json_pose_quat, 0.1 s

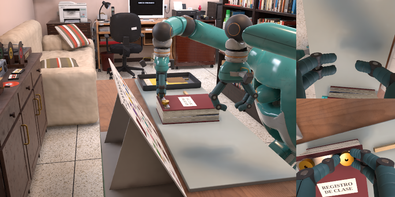R 569 -79 94, 0 0 -100, -29 -96 0, 16, tips 0 -18 145, 12 15 146, -12 16 147. L 469 268 146, -1 1 -100, 100 -10 -1, 30, tips 0 24 129, 12 -23 131, -12 -23 131. Base. Camera 932 1011 488, -26 -90 -34, -96 27 0
{"right": {"position": [0.569, -0.079, 0.094], "rotation": [0.002, 0.989, -0.148, 0.000], "gripper": 0.016, "thumb": [0.000, -0.018, 0.145], "index": [0.012, 0.015, 0.146], "middle": [-0.012, 0.016, 0.147]}, "left": {"position": [0.469, 0.268, 0.146], "rotation": [0.006, -0.740, -0.672, -0.001], "gripper": 0.030, "thumb": [0.000, 0.024, 0.129], "index": [0.012, -0.023, 0.131], "middle": [-0.012, -0.023, 0.131]}, "base": [0.000, 0.000, 0.000]}

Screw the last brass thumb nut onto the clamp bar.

{"right": {"position": [0.569, -0.079, 0.095], "rotation": [0.002, 0.990, -0.139, 0.000], "gripper": 0.002, "thumb": [0.000, -0.014, 0.144], "index": [0.012, 0.013, 0.145], "middle": [-0.012, 0.013, 0.146]}, "left": {"middle": [-0.012, -0.022, 0.130]}}
